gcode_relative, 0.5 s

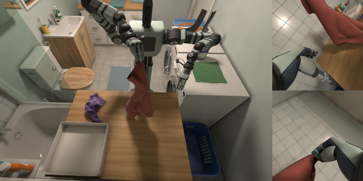R 530 -32 1432, 72 29 -63, 57 25 78, 0, tips 6 39 102, 17 38 104, 2 48 108, -11 38 103. L 415 243 1118, 27 -11 -96, -88 37 -30, 81, tips 13 10 103, 18 -89 104, 3 -89 105, -11 -90 102. Base. Camera 983 -41 1821, -58 -2 -81, -4 100 0

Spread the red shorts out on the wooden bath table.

G4 P0
